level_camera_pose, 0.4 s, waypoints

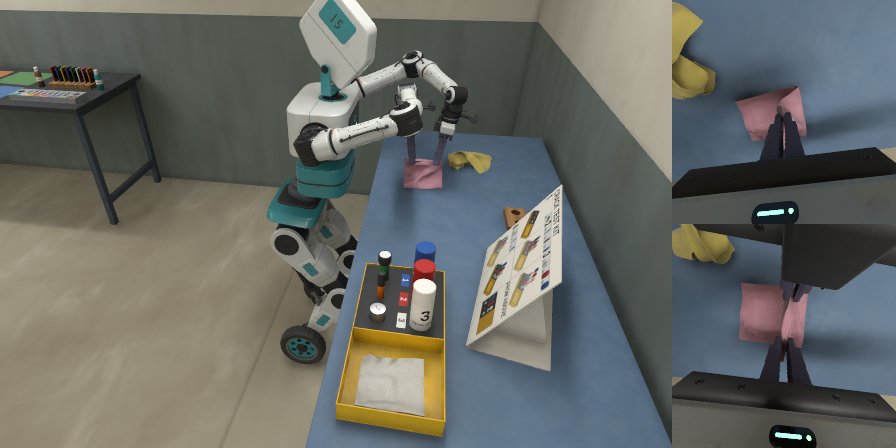R 280 789 1569, 14 99 -5, -21 -2 -98, 11. L 368 789 1550, -16 99 2, -22 -1 -98, 5. Base. Camera 888, -1 57 82, 100 1 0
R570697642514599495479498402011 L592697637484599502478499402005 B500500500

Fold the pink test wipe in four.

R572703651515599494479497402005 L594703646485599502479498402004
